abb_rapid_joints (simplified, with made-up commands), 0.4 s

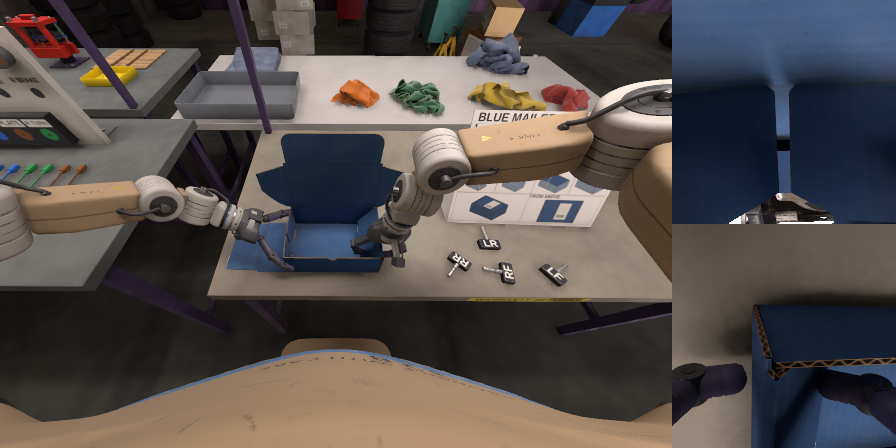R joints 92 16 -110 102 -60 -3 84, 358 -93 34, 2 19 -98, -1 98 19, 39, tips 0 -30 131, 0 26 129. L joints 75 42 -108 88 -21 27 -40, 403 110 37, -1 -81 -58, 100 -1 0, 126, tips 0 84 139, 0 -83 139. Torso joints 493. Base. Head 0 55. Camera 94 2 552, 57 0 -82, 0 -100 0
T_ROB_R: MoveAbsJ [92.4,16.1,-109.9,101.8,-59.7,-3.0,83.6], v10, fine, tool0;
T_ROB_R: g_MoveTo 39.4;
T_ROB_R: Set_thumb [0.0,-29.6,131.1];
T_ROB_R: Set_index [0.0,26.4,128.7];
T_ROB_L: MoveAbsJ [74.5,41.8,-107.6,87.5,-20.9,27.1,-39.7], v10, fine, tool0;
T_ROB_L: g_MoveTo 126.1;
T_ROB_L: Set_thumb [0.0,84.3,139.3];
T_ROB_L: Set_index [0.0,-83.3,139.2];
Set_torso [493.4];
Set_base [0.0,0.0,0.0];
Set_head [0.0,54.9];

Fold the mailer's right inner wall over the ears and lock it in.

T_ROB_R: MoveAbsJ [92.2,16.0,-110.1,101.8,-59.9,-3.6,83.7], v10, fine, tool0;
T_ROB_R: g_MoveTo 30.6;
T_ROB_R: Set_thumb [0.0,-26.6,129.1];
T_ROB_R: Set_index [0.0,20.4,128.7];
T_ROB_L: MoveAbsJ [74.4,41.9,-107.6,87.6,-20.8,26.9,-39.6], v10, fine, tool0;
T_ROB_L: Set_thumb [0.0,69.2,146.0];
T_ROB_L: Set_index [0.0,-57.2,148.3];
Set_base [-0.1,0.0,0.0];
